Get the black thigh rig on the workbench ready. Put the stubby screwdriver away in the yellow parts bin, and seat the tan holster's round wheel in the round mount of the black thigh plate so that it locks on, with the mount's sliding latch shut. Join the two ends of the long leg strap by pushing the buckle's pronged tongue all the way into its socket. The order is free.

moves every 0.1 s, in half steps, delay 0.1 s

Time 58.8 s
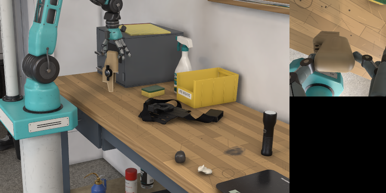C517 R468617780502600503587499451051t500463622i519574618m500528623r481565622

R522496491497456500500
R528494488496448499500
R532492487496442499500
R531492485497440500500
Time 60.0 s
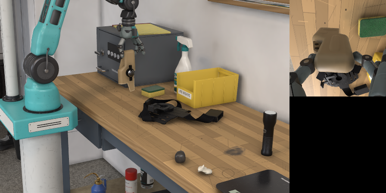C517 R488613771504600496574499567051t500463622i519574618m500528623r481565622

R542492468478476479500
R542494465477490475500
R537494464475496471500
R536496465475500471500
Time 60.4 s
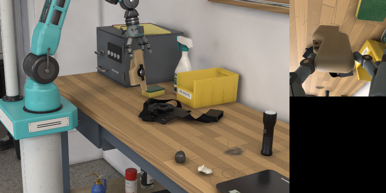C517 R497612763522596481566500575051t500463622i519574618m500528623r481565622

R536496465475500471500
R537494464474500472500
R537494464474502472500
R537496464475502471500
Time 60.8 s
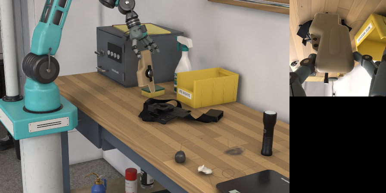C517 R505610755540584464566500575051t500463622i519574618m500528623r481565622

R537496464475500471500
R537496464477500472500
R539496462475500471500
R536496462475500471500
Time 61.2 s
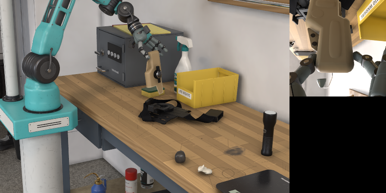C517 R513609747556567451566500575051t500463622i519574618m500528623r481565622

R536498462477500472500
R537498461477502472500
R539498460474502472500
R537496461474500472500
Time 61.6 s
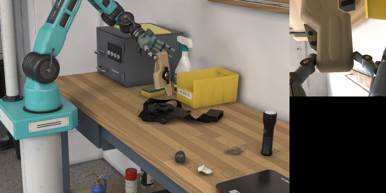C517 R521608738567544441566500575051t500463622i519574618m500528623r481565622

R537496461477500472500
R536498462477500472500
R533498465478502474500
R529498470480500478500
